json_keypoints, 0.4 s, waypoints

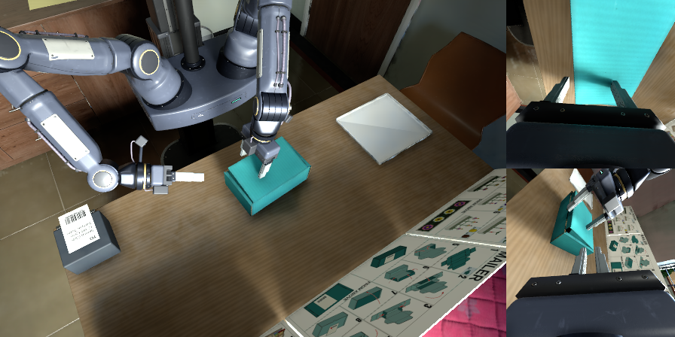R 447 -210 147, 36 88 -30, 54 6 84, 15. L 455 -45 98, -4 -18 -98, 100 7 -5, 80. Base. Camera 865 -319 847, -44 30 -85, 53 85 2
{"right": {"points": [403.8, -316.1, 182.8, 437.2, -211.0, 132.1, 456.4, -208.8, 161.9]}, "left": {"points": [459.9, -24.3, 215.8, 505.1, -42.0, 95.1, 405.1, -49.0, 100.5]}, "base": [0.0, 0.0, 0.000]}

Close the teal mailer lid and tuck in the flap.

{"right": {"points": [404.2, -315.9, 182.7, 437.6, -210.7, 132.3, 456.7, -208.5, 162.0]}, "left": {"points": [474.2, -21.9, 207.5, 504.5, -42.1, 82.6, 405.7, -46.9, 99.7]}}
